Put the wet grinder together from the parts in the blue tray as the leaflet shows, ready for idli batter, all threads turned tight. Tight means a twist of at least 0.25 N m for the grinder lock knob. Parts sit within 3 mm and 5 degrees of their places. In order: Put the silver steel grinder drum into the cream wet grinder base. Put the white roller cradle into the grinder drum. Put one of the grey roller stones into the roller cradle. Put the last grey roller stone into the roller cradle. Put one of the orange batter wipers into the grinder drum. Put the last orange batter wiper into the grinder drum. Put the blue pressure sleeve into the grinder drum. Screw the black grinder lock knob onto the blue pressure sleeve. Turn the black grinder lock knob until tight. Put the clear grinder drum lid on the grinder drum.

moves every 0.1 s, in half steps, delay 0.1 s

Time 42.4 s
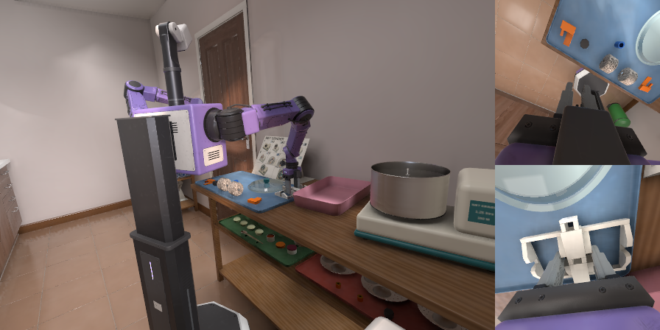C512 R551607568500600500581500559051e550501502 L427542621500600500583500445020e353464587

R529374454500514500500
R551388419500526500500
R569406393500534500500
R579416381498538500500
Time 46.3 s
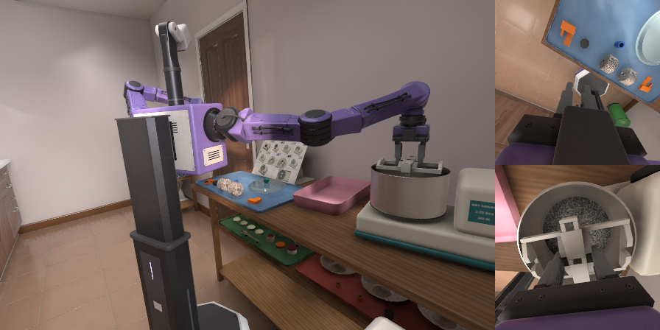C512 R627554451500600500577500436051e547514433 L426542621500600500583500445020e353464587

R500526500
hold
hold
hold
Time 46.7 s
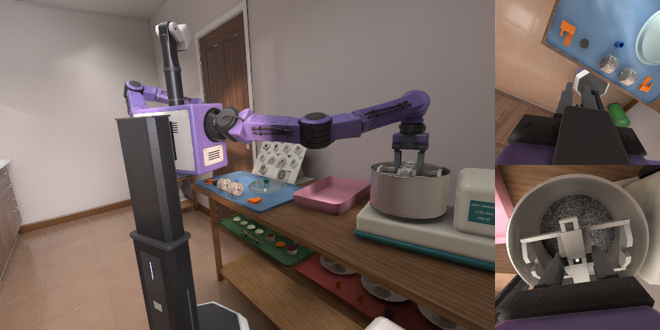C512 R627558451500600500577500436051e546515433 L427542621500600500583500445020e353464587

R500516500
R500534500
R500550500
R500558500
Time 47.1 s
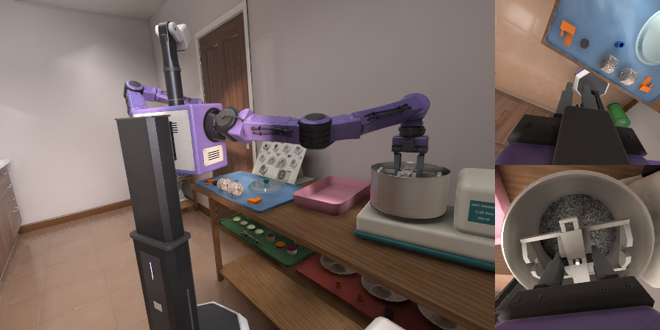C512 R627563451499600500577500436051e546516433 L426542621500600500583500445020e353464587

R500558500
R500556500
R500544500
R500532500
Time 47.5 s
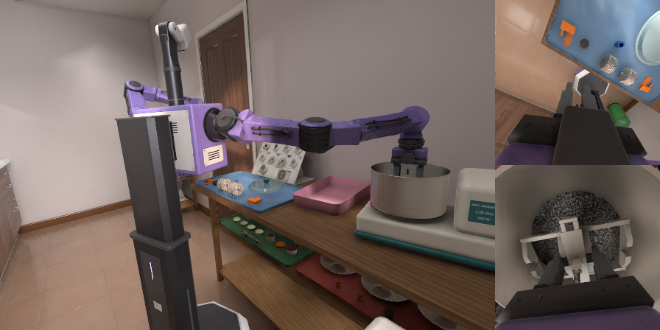C512 R627572451499600500577501436051e546519433 L427542621500600500583500445020e353464587

R500516500
hold
hold
hold
R500502500500502500515
